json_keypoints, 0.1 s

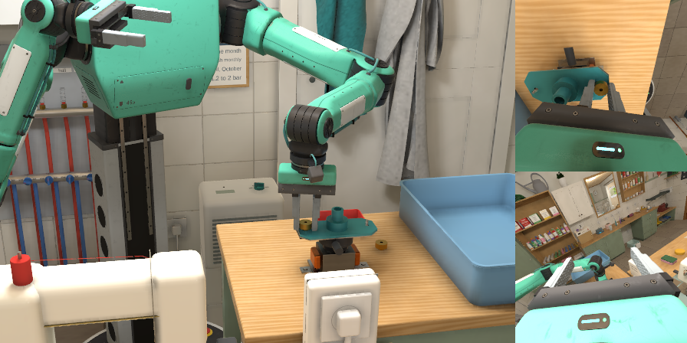R 500 -168 504, 73 68 -7, 67 -72 -17, 110. L 628 86 109, 0 -1 -100, -59 -80 1, 25. Base. Camera 1683 -671 733, -79 48 -37, 52 85 0
{"right": {"points": [413.1, -250.0, 512.5, 456.8, -120.7, 515.2, 543.5, -214.9, 492.7]}, "left": {"points": [628.2, 86.6, 228.6, 614.3, 67.7, 108.7, 641.1, 104.0, 108.4]}, "base": [0.0, 0.0, 0.000]}

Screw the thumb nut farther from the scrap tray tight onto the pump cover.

{"right": {"points": [412.9, -250.0, 512.8, 456.5, -120.8, 515.3, 543.3, -215.0, 492.8]}, "left": {"points": [626.7, 86.5, 228.6, 617.2, 82.3, 108.7, 635.3, 91.0, 108.6]}, "base": [0.1, 0.0, 0.000]}
